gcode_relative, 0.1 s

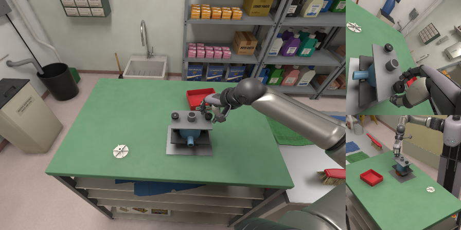R 452 -305 160, 1 0 -100, 98 20 1, 40, tips 12 13 105, 20 66 106, 5 65 105, -8 34 56. Base. Head -22 48. Camera 123 -32 615, 62 -25 -74, -38 -93 0

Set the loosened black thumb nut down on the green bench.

G91 G1 X0.0 Y0.0 Z0.0 A0.0 B0.0 C0.0 S32.9
M100 (thumb) -0.2 5.2 0.0
M100 (index) 0.0 -5.9 0.0
M100 (middle) 0.0 -5.1 0.0
